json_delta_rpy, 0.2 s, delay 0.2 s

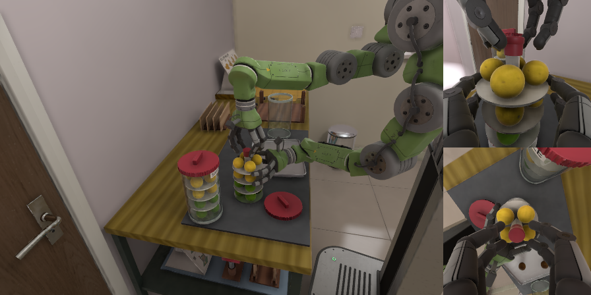R 480 203 207, 0 0 -100, 98 -19 0, 39, tips 18 -27 147, 18 27 147, -18 27 146, -18 -28 146. L 484 200 128, 69 72 -3, 72 -69 0, 100, tips 19 51 147, 18 -65 145, -18 -71 147, -18 71 147. Base. Camera 184 861 632, 45 -74 -50, -88 -47 -8

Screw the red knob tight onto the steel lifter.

{"right": {"grip": 0.00, "thumb": {"thumb_x": 0.0, "thumb_y": 4.2, "thumb_z": -1.9}, "index": {"index_x": 0.0, "index_y": -6.5, "index_z": -2.3}, "middle": {"middle_x": 0.0, "middle_y": -6.3, "middle_z": -2.1}, "ring": {"ring_x": 0.0, "ring_y": 6.8, "ring_z": -2.1}}, "left": {"grip": 0.67}}
